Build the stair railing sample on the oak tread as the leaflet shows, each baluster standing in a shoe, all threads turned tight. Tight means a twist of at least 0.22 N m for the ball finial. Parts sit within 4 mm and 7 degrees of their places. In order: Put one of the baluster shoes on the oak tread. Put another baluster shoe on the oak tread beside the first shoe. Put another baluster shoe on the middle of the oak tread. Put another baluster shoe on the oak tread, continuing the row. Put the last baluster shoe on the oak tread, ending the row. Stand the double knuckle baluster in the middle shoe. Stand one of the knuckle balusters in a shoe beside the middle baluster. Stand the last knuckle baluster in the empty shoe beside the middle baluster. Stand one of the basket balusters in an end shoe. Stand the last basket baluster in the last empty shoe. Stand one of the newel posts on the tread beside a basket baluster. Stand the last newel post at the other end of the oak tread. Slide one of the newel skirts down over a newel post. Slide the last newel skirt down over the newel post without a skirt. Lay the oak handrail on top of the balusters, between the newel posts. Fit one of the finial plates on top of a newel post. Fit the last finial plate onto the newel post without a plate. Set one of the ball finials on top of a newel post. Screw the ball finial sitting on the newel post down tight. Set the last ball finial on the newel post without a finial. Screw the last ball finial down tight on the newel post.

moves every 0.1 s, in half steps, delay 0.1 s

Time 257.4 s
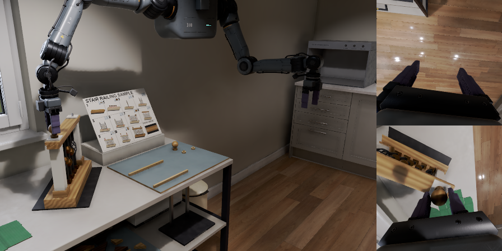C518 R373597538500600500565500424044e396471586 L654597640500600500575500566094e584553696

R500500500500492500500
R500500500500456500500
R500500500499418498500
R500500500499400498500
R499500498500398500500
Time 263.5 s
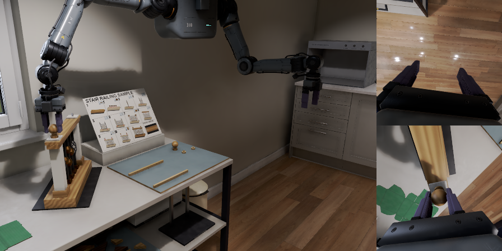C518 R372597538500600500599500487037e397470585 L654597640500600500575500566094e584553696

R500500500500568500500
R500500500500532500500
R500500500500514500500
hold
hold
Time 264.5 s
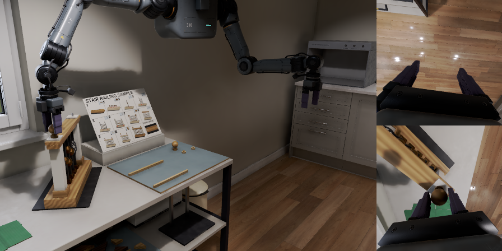C518 R373597538500600500585500448050e396471585 L654597640500600500575500566094e584553696

hold
R500496500
R500474500
R503454503500498500500
R519456524500488500500
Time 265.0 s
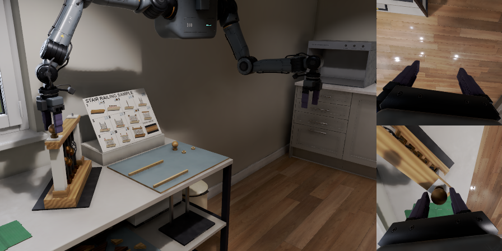C518 R373593538500600500585500447050e395466587 L654597640500600500575500566094e584553696

R538474550500478500500
R552500571502472499500
R559520582502466499500
R564530584499464498500
R564530584499464498500
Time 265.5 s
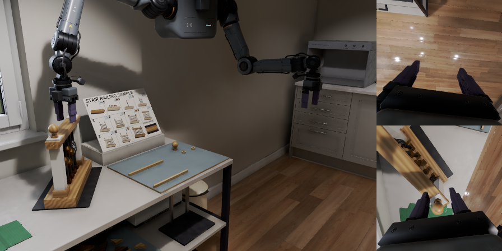C518 R385592554500600500595500470050e394456592 L654597640500600500575500566094e584553696

R562530585500464500500
R561532583500464500500
R561534583500466500500
R562534585502466499500
R563534582502464499500
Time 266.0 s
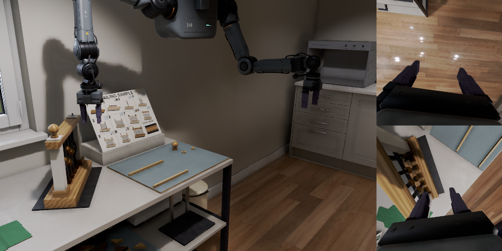C518 R401599575500600500600500500050e395456592 L654597640500600500575500566094e584553696

R561536583500464500500
R561536583500466500500
R561536583500466500500
R561538581499466498500
R561538581500466500500
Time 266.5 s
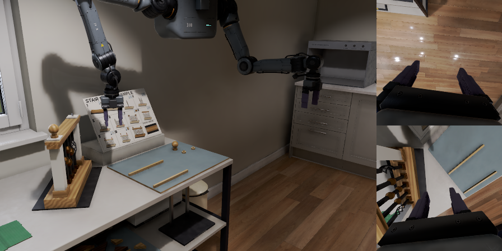C518 R418609598500600500594500533050e396467587 L654597640500600500575500566094e584553696

R561538581500466500500
R561540583500464500500
R559540582500466500500
R561540581500466500500
R560542579500466500500
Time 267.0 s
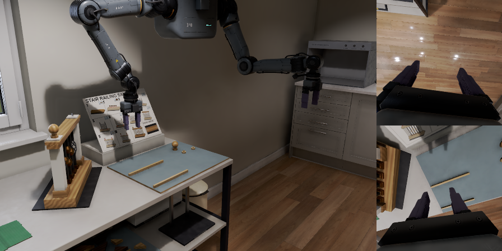C518 R435620620500600500578500562050e399491583 L654597640500600500575500566094e584553696

R560544579500466500500
R561544581500466500500e542606518
R561544581500466500500e549604522
R560544579499466498500e553598529
R558544580500466500500e557594535
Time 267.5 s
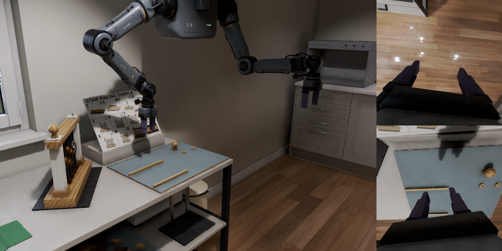C518 R452632642500600500554500584050e410520587 L654597640500600500575500566094e584553696

R558544580500468500500e562588539
R560546579500468500500e565582543
R558546578500466500500e569574548
R558546578500466500500e568568554
R558546578500468500500e567560559
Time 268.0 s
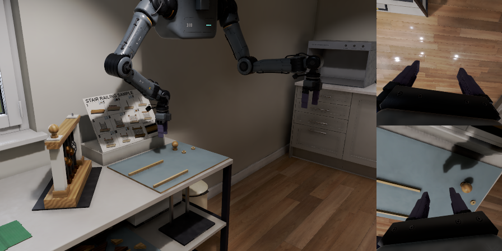C518 R468645664500600500524500597050e427544599 L654597640500600500575500566094e584553696

R557546574500470500500e564552562
R545536558500476500500e549536551
R530524542501482502500e533522537
R514514523502488501500
R509508512
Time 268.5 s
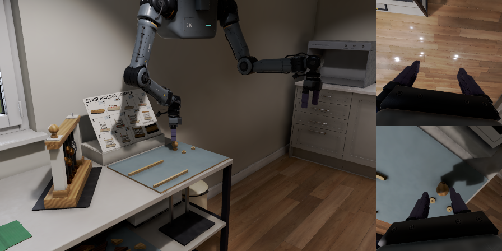C518 R482656682500600500498500600050e443556614 L654597640500600500575500566094e584553696

hold
R502500501500500500500
hold
hold
R499520498
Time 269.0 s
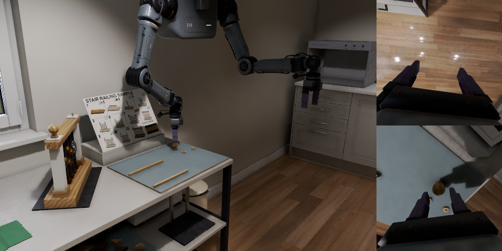C518 R483657683500600500497500600050e444557615 L654597640500600500575500566094e584553696

R499540496499500498500
R499544498
R498540499
R500524500
hold
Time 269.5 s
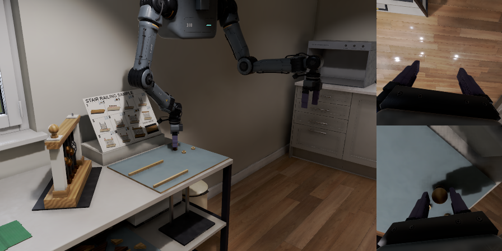C518 R482667683501600500497500600050e446558619 L654597640500600500575500566094e584553696

hold
R498500499500500500476
hold
R500502500
hold
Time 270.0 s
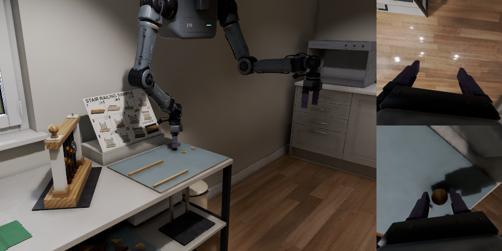C518 R482667682501600500497500600048e446558619 L654597640500600500575500566094e584553696

hold
hold
hold
hold
R500476500
R493452496500502500500
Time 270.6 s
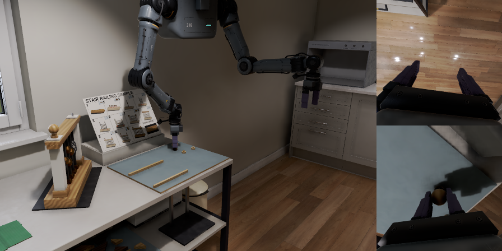C518 R482666683501600500497500600036e446558619 L654597640500600500575500566094e584553696

R468440480501510504500
R442434468503516505500
R425434460505520505500e437454436
R420438457505522505500
R422440455505522505500
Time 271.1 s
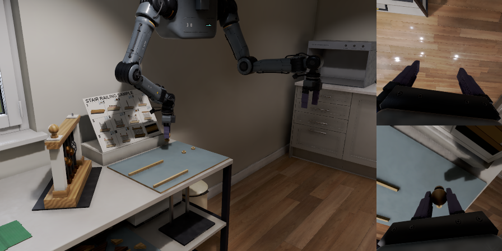C518 R467647674497600504512496599036e430548604 L654597640500600500575500566094e584553696

R420442455503520505500
R419442453503520503500
R421444453503520503500
R419444453503518503500e446418459
R418444456502518501500e449412464
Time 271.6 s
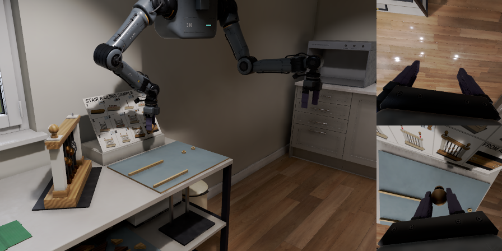C518 R445631662494599508530494595036e413527591 L654597640500600500575500566094e584553696

R419446453501518502500
R419446453501516502500
R419448453501514502500
R419448451500514500500
R418450449500514500500
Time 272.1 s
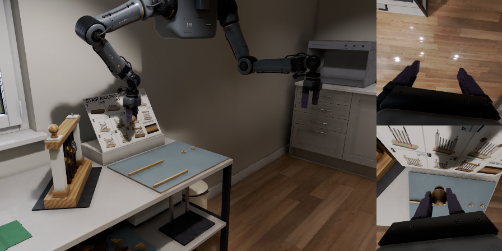C518 R423616649494599510544494589036e399499586 L654597640500600500575500566094e584552696

R419450451500514500500
R417452452498512501500
R416454450498512499500
R416454450498510499500
R416454450496510499500e498416515
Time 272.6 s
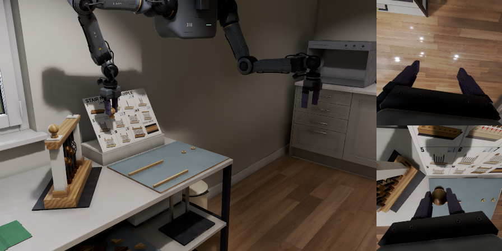C518 R400603635496600509554495584036e395471587 L654597640500600500575500566094e584552696

R416456448496510499500e500422516
R415458446495508497500
R415458446493506498500
R416460448493506498500
R414460448493506498500
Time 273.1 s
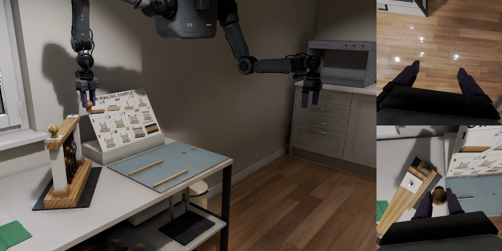C518 R379592622498600504560498580036e396456590 L654597640500600500575500566094e584553696

R420468449493504498500
R448492466496502499500
R477518485498502499500
R495522495
R496512499
